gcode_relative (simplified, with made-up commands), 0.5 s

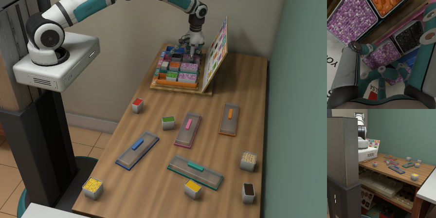R 515 524 68, -3 -3 -100, -14 99 -2, 51, tips 0 -37 148, 110 -36 130, 18 27 147, -17 26 146, 20 7 94. Base. Camera 810 -951 954, -22 74 -64, 95 30 2

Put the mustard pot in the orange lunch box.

G91 G1 X-0.7 Y0.5 Z-0.5 A0.0 B0.0 C0.0 S72.4
M100 (thumb) 0.0 -9.0 0.5
M100 (middle) 0.3 4.1 -0.6
M100 (ring) -1.5 3.8 -0.5
